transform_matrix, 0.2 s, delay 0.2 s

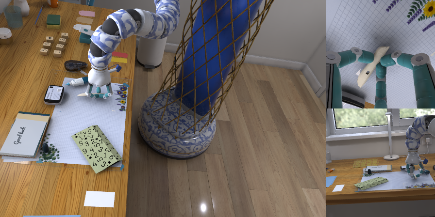R 723 -24 764, 0 0 -100, 57 82 0, 9, tips 0 -21 133, 7 5 133, -7 5 133. Camera 1243 619 1583, -60 -37 -71, -67 72 19
matrix: -0.820 0.572 0.002 0.723 0.572 0.820 0.003 -0.024 0.000 0.004 -1.000 0.764; gripper: 0.009; thumb: 0.000 -0.021 0.133; index: 0.007 0.005 0.133; middle: -0.007 0.005 0.133

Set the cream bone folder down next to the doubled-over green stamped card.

matrix: -0.943 0.334 0.000 0.737 0.334 0.943 -0.001 -0.023 0.000 -0.001 -1.000 0.773; gripper: 0.000; thumb: 0.000 -0.015 0.131; index: 0.003 0.001 0.129; middle: -0.003 0.001 0.129
